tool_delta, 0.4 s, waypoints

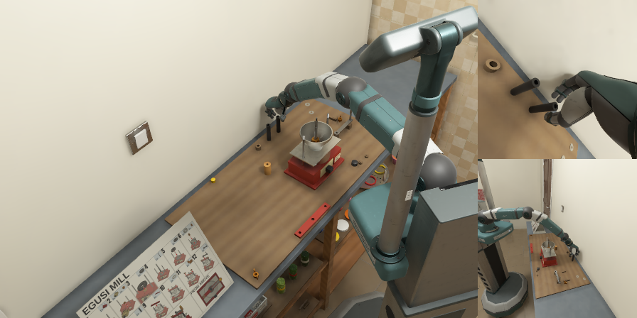R 57 1284 1503, 17 97 20, -76 0 65, 34, tips 15 23 124, 24 71 125, 6 71 125. Base. Camera 1378, -6 71 70, 100 8 0

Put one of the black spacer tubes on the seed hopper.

R500500500500500500485t500508500i500491500m500491500 B500500500
